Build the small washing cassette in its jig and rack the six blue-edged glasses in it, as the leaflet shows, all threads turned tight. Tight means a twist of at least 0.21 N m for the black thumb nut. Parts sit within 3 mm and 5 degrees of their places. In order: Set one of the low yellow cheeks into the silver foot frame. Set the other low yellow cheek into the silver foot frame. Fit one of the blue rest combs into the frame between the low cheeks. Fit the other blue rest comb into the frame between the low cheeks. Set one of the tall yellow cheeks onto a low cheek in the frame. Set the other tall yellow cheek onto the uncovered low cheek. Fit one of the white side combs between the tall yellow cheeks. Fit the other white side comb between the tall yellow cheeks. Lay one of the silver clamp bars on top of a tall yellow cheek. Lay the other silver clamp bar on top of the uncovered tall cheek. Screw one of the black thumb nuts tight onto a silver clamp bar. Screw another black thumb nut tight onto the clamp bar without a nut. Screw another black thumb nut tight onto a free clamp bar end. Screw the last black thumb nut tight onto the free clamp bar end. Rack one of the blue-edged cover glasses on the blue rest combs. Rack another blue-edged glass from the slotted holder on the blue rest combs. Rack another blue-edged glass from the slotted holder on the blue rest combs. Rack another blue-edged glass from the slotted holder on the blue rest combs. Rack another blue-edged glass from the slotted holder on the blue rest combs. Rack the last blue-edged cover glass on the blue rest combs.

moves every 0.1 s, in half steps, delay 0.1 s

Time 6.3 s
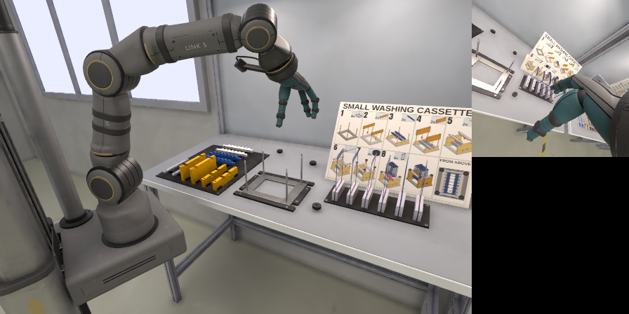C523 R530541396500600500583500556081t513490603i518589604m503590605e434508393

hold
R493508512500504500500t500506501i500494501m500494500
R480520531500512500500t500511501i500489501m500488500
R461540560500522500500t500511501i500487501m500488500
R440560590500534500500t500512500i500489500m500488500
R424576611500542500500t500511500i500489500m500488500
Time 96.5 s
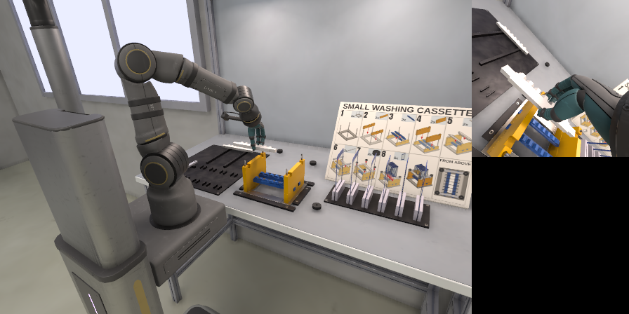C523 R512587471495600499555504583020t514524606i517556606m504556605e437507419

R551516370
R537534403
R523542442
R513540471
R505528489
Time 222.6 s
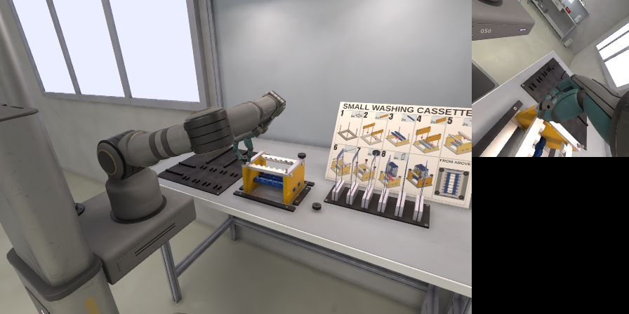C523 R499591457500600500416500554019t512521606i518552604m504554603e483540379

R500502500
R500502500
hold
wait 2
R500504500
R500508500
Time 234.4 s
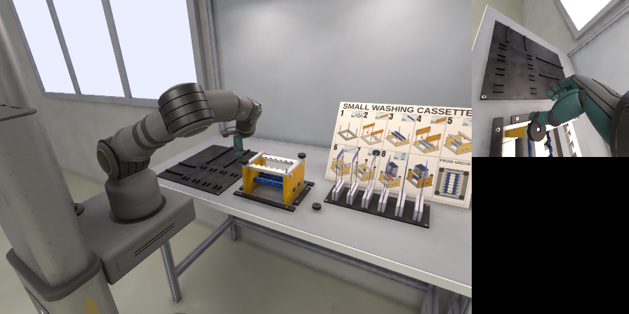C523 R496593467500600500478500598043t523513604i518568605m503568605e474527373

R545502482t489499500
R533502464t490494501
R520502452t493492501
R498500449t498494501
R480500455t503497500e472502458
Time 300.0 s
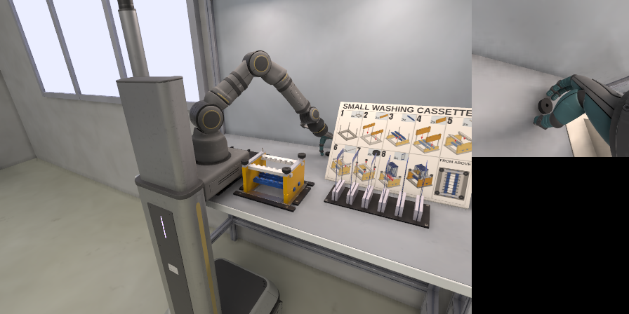C523 R594622526500600500598500521046t513510605i518568605m503569605e516519503

Rt500505500i500494500m500494500
Rt501517500i500488500m500488500
Ri500489500m500488500
Ri500493500
Rt501506499i500496500
Rt501509498i500494499m500497500
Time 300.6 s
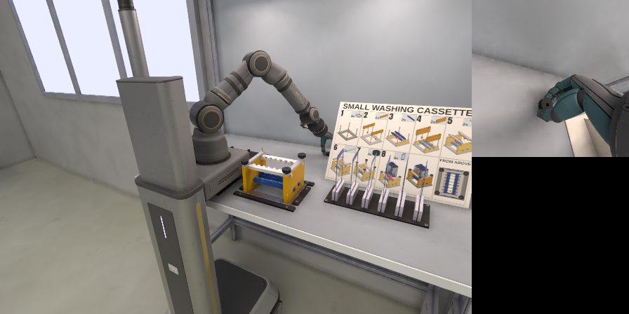C523 R594622526500600500598500521023t514523605i518558606m503557605e516519503

Rt501513497i499492499m500496500
Rt501516495i499490497m501494499
Rt501518495i499488497
Rt501519494i499486495m501493497
Rt501521494i500485495
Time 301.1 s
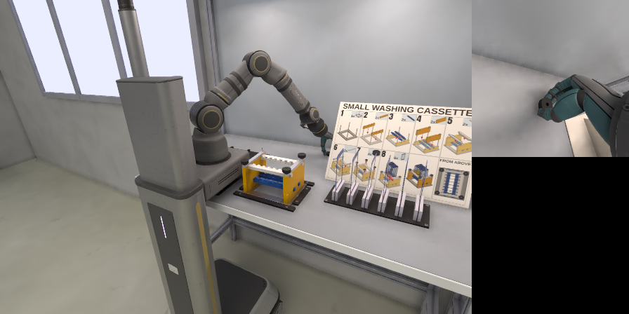C523 R594622526500600500598500521020t514524605i518558606m504556606e516519503

hold
hold
hold
R502474501
R502450501
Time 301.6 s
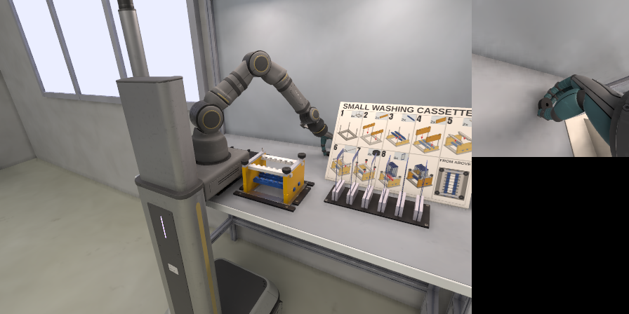C523 R594622526500600500598500521020t513524606i519556605m504556605e516519503

R502438501
R499442502
R500462500
hold
hold
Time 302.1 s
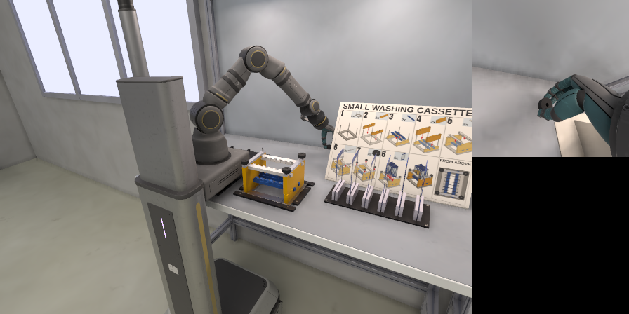C523 R594613526500600500598500521020t513524606i519556605m504556605e513514500

hold
hold
R488494503500488500500
R473486508500474500500
R450476516500454500500
R432468521500438500500
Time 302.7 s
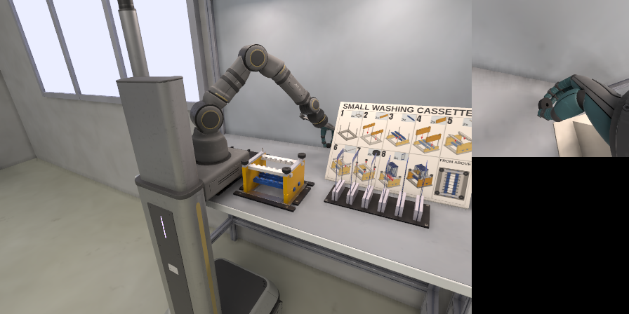C523 R592611526499600500597501525020t513524606i519556605m504556605e512513497

R420460525500426500500
R413456526500418500500
R412452528503414499500e499514345
R411450530503414499500e500530352
R413448530503414499500e503544366
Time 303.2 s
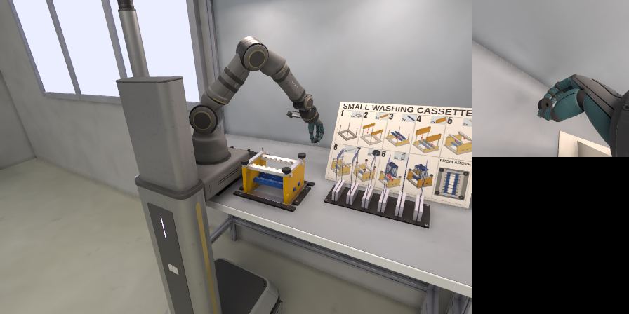C523 R578606530499600499576502565020t513524606i519556605m504556605e511509475

R414448528503414499500
R414452528503414499500
R413454530503414499500
R414458533502414501500
R413462535502414501500
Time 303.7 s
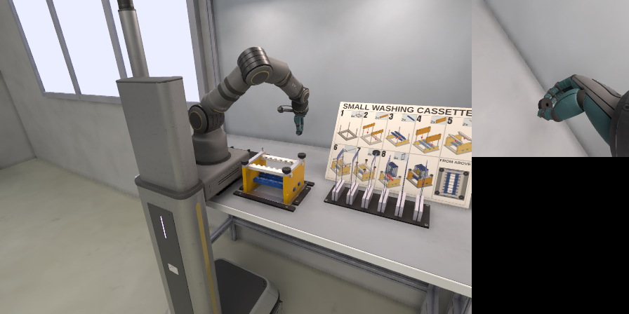C523 R561597536500600499529500596020t513524606i519556605m504556605e512518454

R414466537501414503500
R416468538501416503500
R417472541499416502500
R419474542499416502500
R418476543500414500500
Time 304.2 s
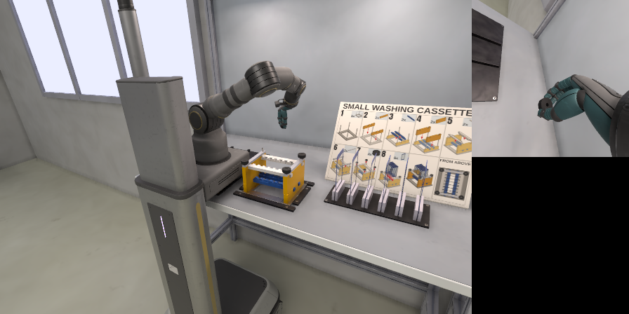C523 R544590543500600500473500596020t513524606i519556605m504556605e517527452

R420476544500414500500
R420478544500416500500e542532566
R422478545499416502500
R422478545499418502500
R425478544499418502500
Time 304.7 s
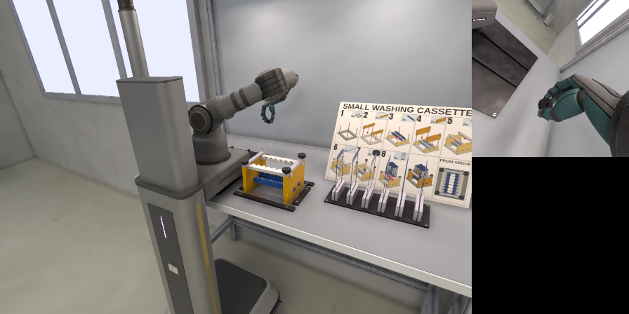C523 R529586551501600500426500567020t513524606i519556605m504556605e525532462

R431480540500426500500
R439484535500436500500
R454488526500452500500
R469492517499468502500
R483494510499482502500
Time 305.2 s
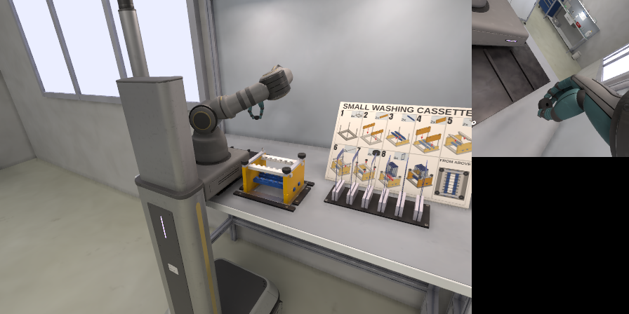C523 R516582559500600500403500525020t513524606i519556605m504556605e529534478

hold
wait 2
R500500500
hold
B499500500
B492500500
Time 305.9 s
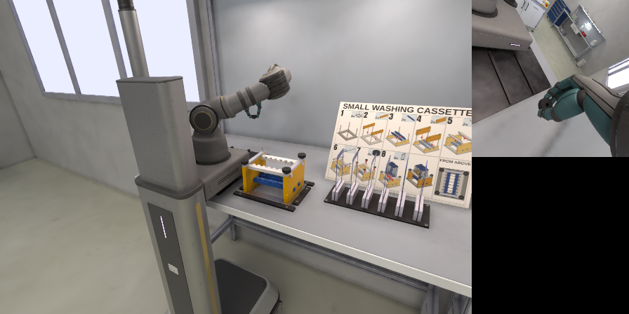C523 R514581560500600500402500518020t513524606i519556605m504556605e529535481

B479500500
B464500500
B451500500
B442500500
B437500500
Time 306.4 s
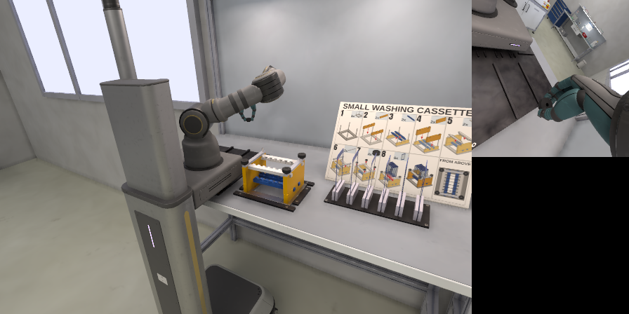C523 R505582547500600499402500518020t513524606i519556605m504556605e522535471

B436500500
B440500500
B448500500
B459500500
R503502503500500500500 B473500500
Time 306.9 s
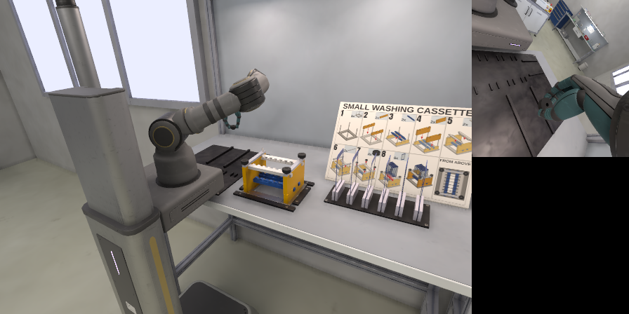C523 R488581522500600500402500518020t513524606i519556605m504556605e505535445

B488499500
B496492500
B496479500
B491464500
B488452500
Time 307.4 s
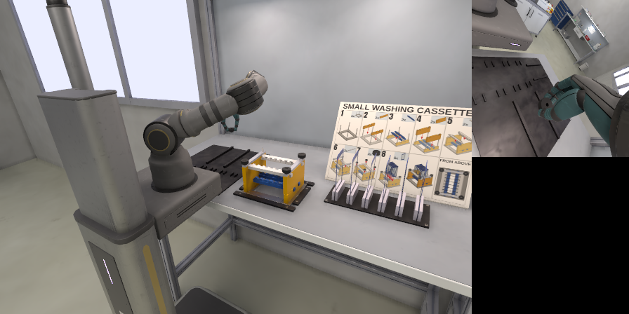C523 R489582515500600499402500518020t513524606i519556605m504556605e503535437

B486443501
B485439501
B485440500
B486446500
B489456500
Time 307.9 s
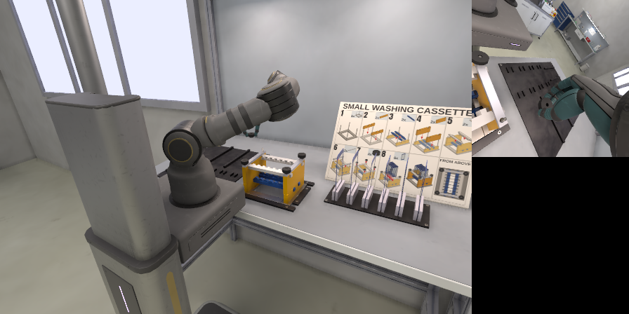C523 R509582492500600500402500518020t513524606i519556605m504556605e522535416

B492469500
B496484500
hold
hold
hold
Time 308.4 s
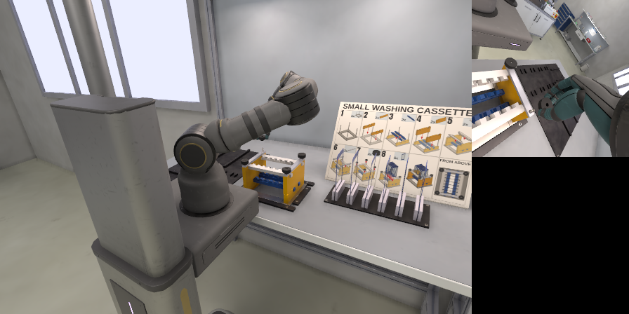C523 R517582484500600500402500518020t513524606i519556605m504556605e532535405

hold
R500516500
R497530501
R497536501
R497530501
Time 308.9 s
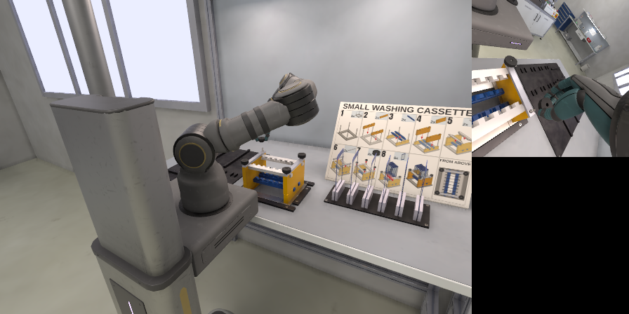C523 R516584484500600500402500518020t513524606i519556605m504556605e532535405

R500520500
R500512500
hold
hold
hold
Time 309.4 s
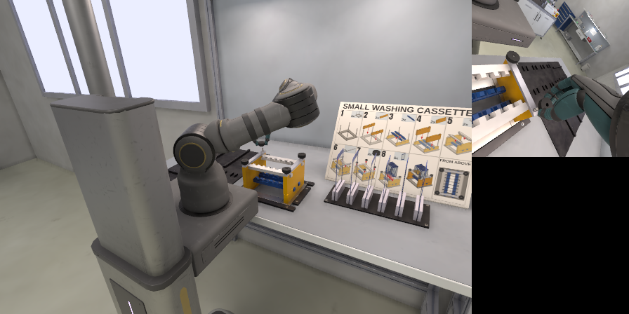C523 R516588484500600500402500518020t513524606i519556605m504556605e533537405

R500500500
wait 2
R503504497
R506508496
R506510496
R503510497
hold
R502504496
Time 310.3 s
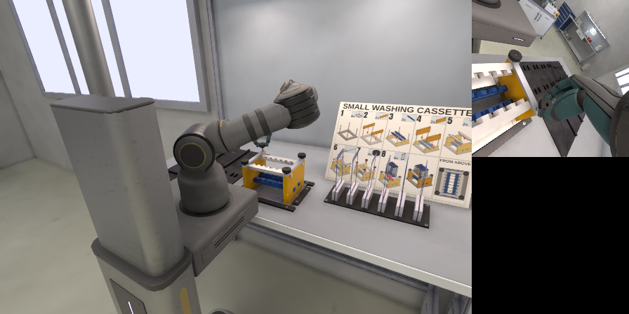C523 R517589483500600500402500518020t513524606i519556605m504556605e533537405

R503502499
R504502500
R503502503
R500502504
R499502502
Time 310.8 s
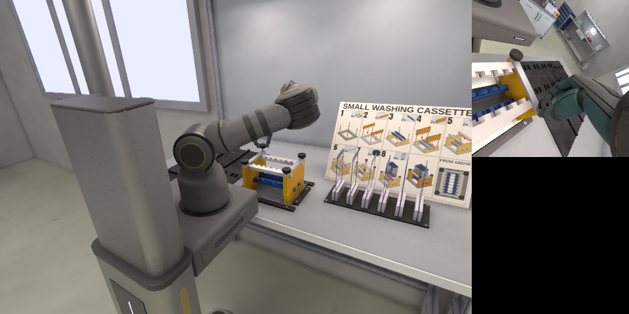C523 R517590483500600500402500518020t513524606i519556605m504556605e533538405

R498502499
hold
R501504498
hold
hold
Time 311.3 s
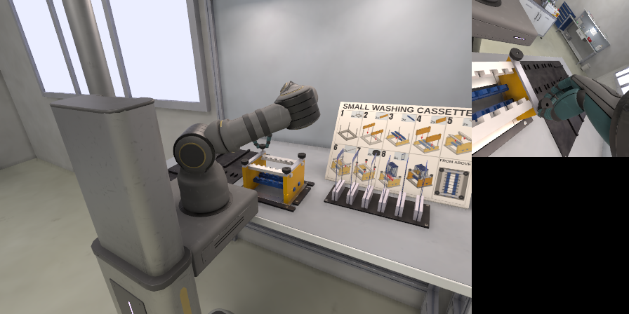C523 R517590483500600500402500518020t513524606i519556605m504556605e533538405

R500500500
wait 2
R500504500
R500508500
R500512500
R500510500500508500500
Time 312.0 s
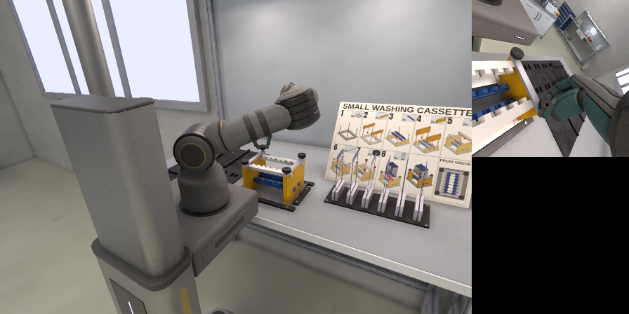C523 R517591483500600500402500518020t513524606i519556605m504556605e533538405

R500506500500544500500t499505498i499499500m499500500
R500504500500586500500t500508497i498498500e484468426
R500502500500622500500t501512495i497497500m498499499
R498502499500632500500t503515494i497495499
R498500499502602501500t504517494i498493499m499497499
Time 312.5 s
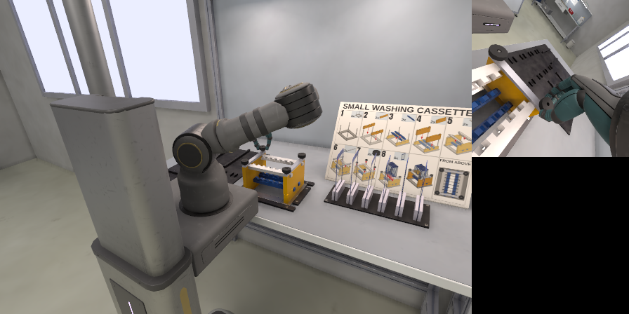C523 R517592483501600499418501557020t511525604i517558606m502557605e531534397

Rt504519494i500490497m501496499
R499500502502526501500
hold
hold
hold
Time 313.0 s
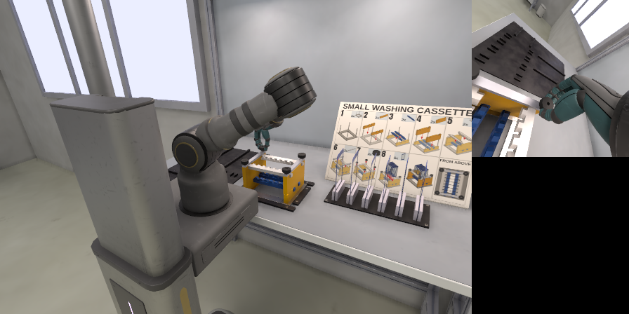C523 R517592483500600500443500582019t512525604i516558606m503556605e525525388

Rt500502500i501498500m501499500
R494500504t500501500i500499500m500499500
R478498517t500500499i500501500m500501500
R459496526t500500499i499501500
R452496532t501501500i500503500m500503500
R454498531t502505499i500503500m500503500
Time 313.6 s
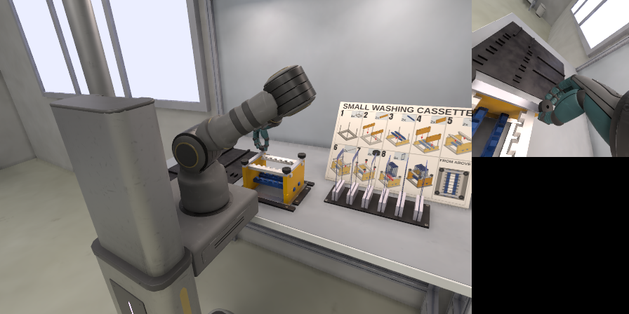C523 R515592484500600500443500582029t510517605i517559606m503557605e525524390

R466498533t502508499i500506500m500506500
R481500535t499505499i500509500m500510500
R498500536t497502499i501506500m500508500
R511500531t496499499
R522500525t495498499
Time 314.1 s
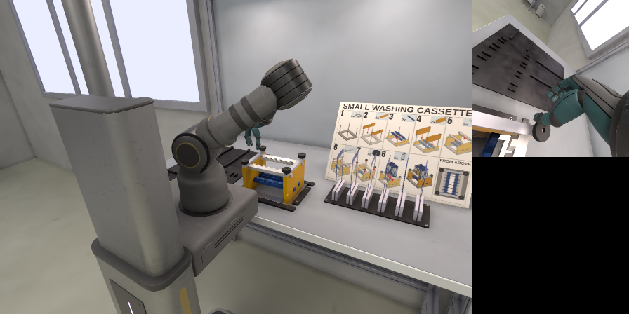C523 R509592490500600500443500582041t516514605i517568606m503567606e525522395

R528500516m501500500
R533500505t494495500
R533500494
R529502482t495491501
R520502474t497489501e503514473
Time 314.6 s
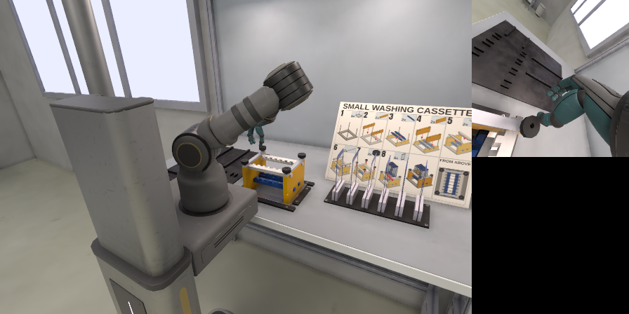C523 R513592493500600500443500582038t512518603i518568606m504568605e526524398

R507502468t499487501e500510470
R494502467t503488501e496504470
R481502472t506490501
R473500482t509495501
R469500496t510499501
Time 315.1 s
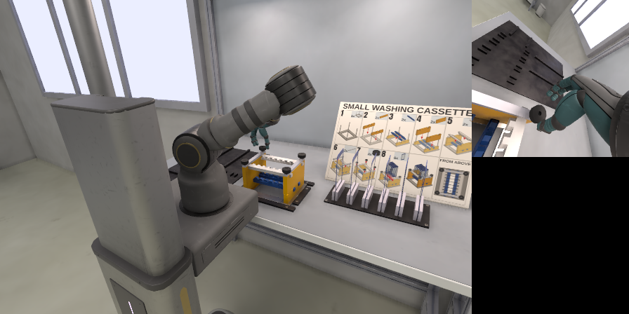C523 R514592488500600500443500582051t505505604i518568606m504568605e526525393

R469500506t509504500
R477500518t507508500
R485500526t505510500
R496500531t502511500
R507500529t498511500
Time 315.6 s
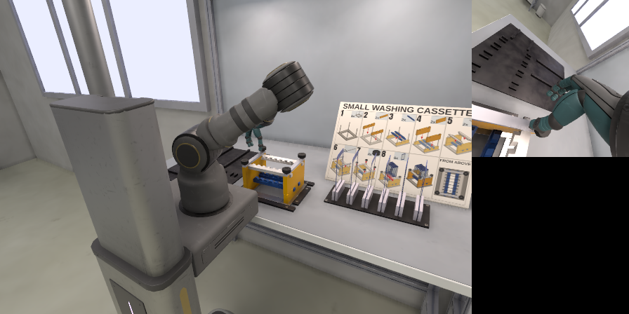C523 R509592489500600500443500582053t518502604i518568606m504568605e525523394

R519500526t496510500
R527500518t494507500
R534500508t493504500
R535500495t491500500
R529500484t491496500
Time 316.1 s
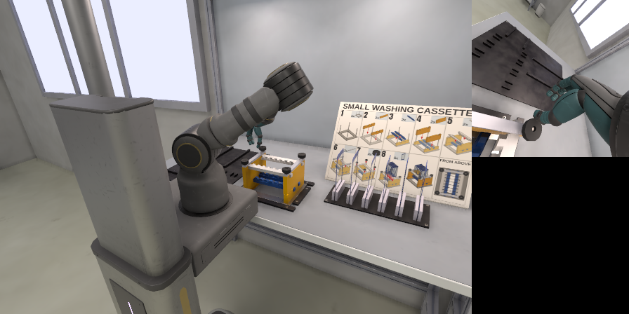C523 R511592493500600500443500582038t518518604i518568606m504568605e526524398

R520502474t493492501
R507502468t496489501
R494502467t500486501
R484502471t503485501
R475502478t507486501
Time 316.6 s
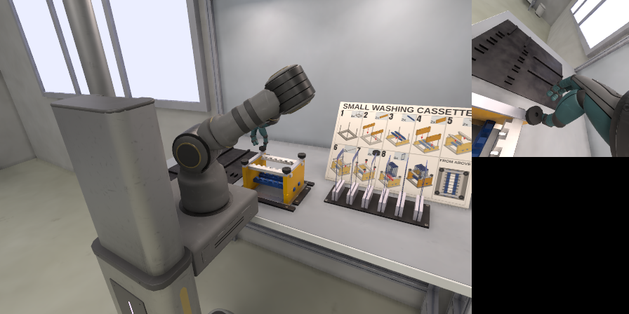C523 R515592490501600500443500582037t503518603i518568606m504568605e526525394

R467500490t511491501
R467500506t514498502
R472500519t514503501
R481500529t511508501
R496500531t505511501
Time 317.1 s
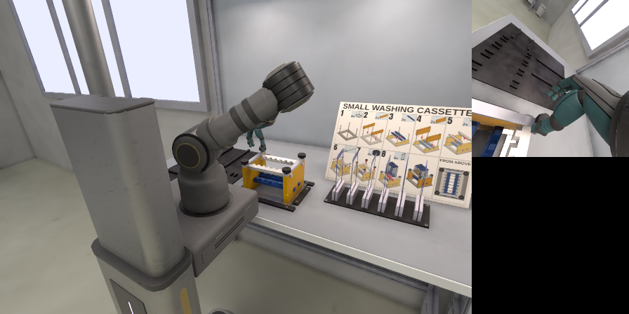C523 R510592488500600500443500582057t514499604i518568606m504568605e525523393

R506500531t501512500
R519500528t499511500
R529500523t494509500
R538500512t492506500
R546500500t490501500
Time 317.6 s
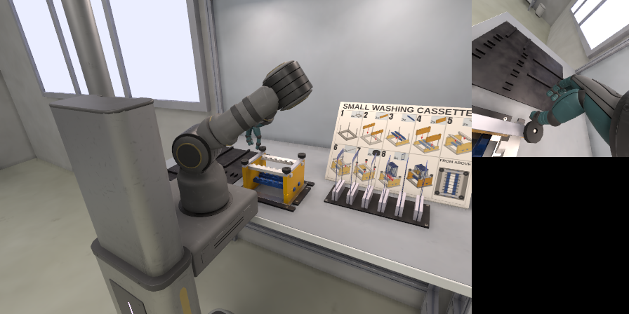C523 R510592493500600500443500582042t523513604i518568606m504568605e526524398

R543500481t491497500
R537502464t492494500
R519502451t495492500
R500500448t498491500
R489498459t501495501
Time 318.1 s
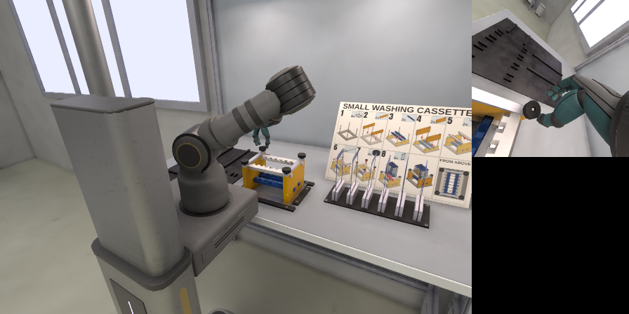C523 R517593490500600500443500582041t510515604i518568606m504568605e527526395

R490500472t502498501
R494500484t503500501
Rt502501500
hold
hold
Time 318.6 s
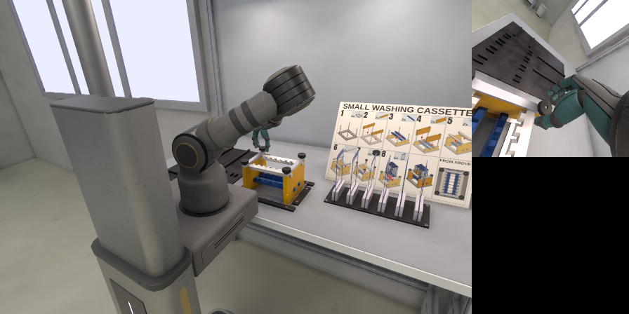C523 R516593484500600500443500582046t512510605i518568606m504568605e525525389

hold
R493500512
R485502524
R477502523
R472502514
R469500511
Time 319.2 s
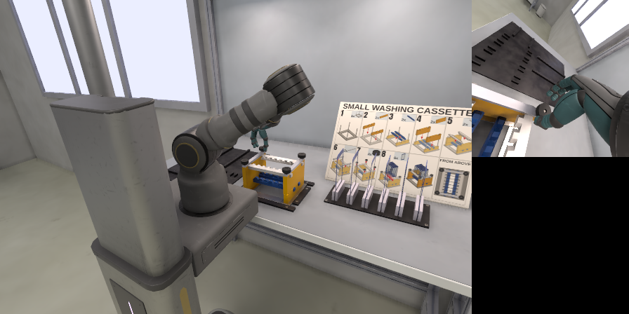C523 R514593486500600500443500582047t513508605i518568606m504568605e525524392

R469500513t501506500
R475500522t501509500
R483500530t500511500
R497500533t498513500
R508500532t496512500
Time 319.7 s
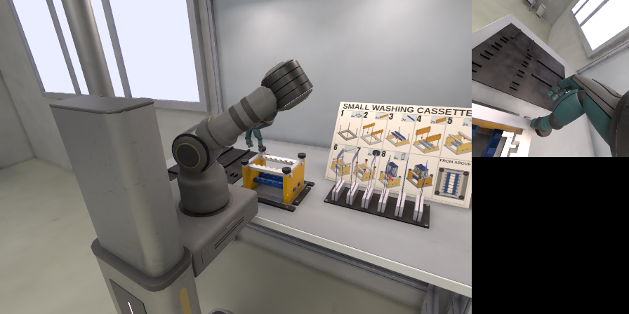C523 R509593488500600500443500582051t516505605i518568606m504568605e525522394

R522500529t494509499
R530500521t493504499e515520515
R538500512t494499500
R542500498t498495500
R541500481t501493501
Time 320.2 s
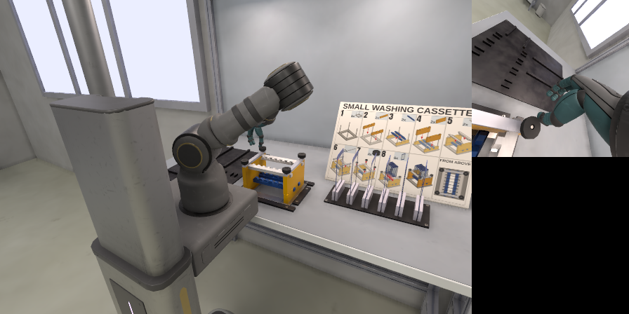C523 R512593493500600500443500582038t511518604i518568606m504568605e527524398

R533500464
R516500452
R498500449t501498500
R489500459
R490500472
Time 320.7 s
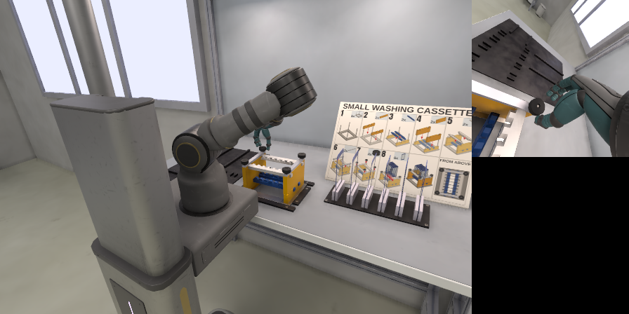C523 R517593487500600500443500582045t512511605i518568606m504568605e527526392

R493500486
R496498494
hold
hold
hold
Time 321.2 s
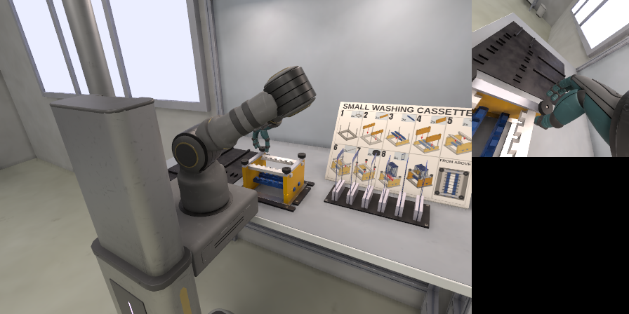C523 R516593484500600500443500582045t513511605i518568606m504568605e525525389

R503500499
R503500497
hold
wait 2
Rt501506500i500494500m500494500
Rt502518500i501489501m499489501
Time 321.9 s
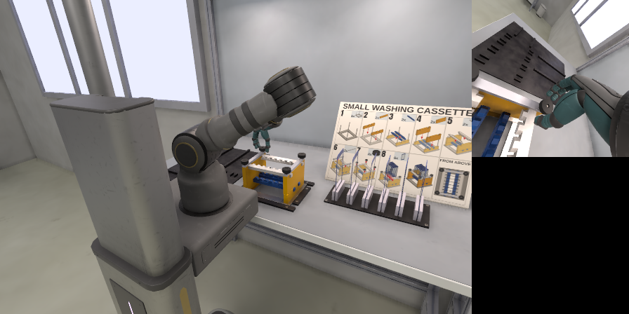C523 R516593483500600500443500582045t513511605i518568606m504568605e525525388

Rt503526497i501481496m500483494
Rt503526495i500482496m500483494
Rt504529490i499482494m501483492
Rt503531488i498483493m501484492
Rt501531487i498483493
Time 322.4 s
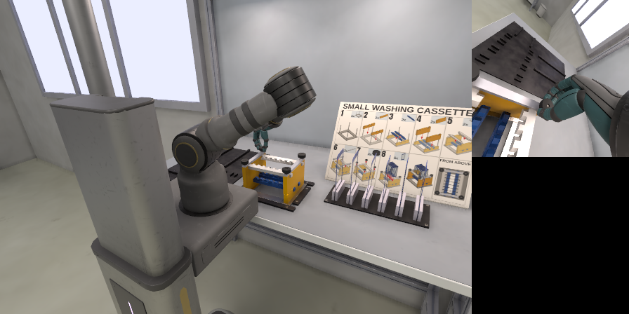C523 R516593483500600500443500582018t515524605i519554605m503555604e525525389

Rt500532487
Rm500485492
hold
hold
hold
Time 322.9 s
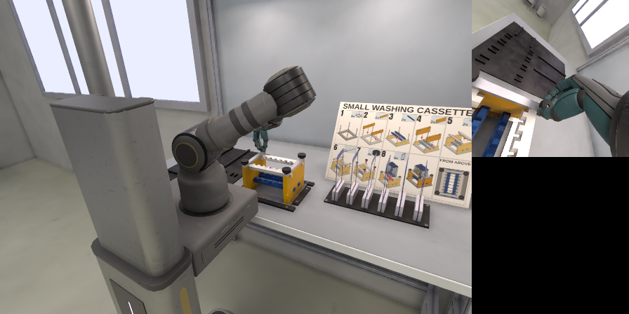C523 R516593483500600500443501582017t515524606i518553605m502554603e525525389

hold
R504498502
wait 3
R503498503502540501500
R501498503502582501500
R501498503502616501500
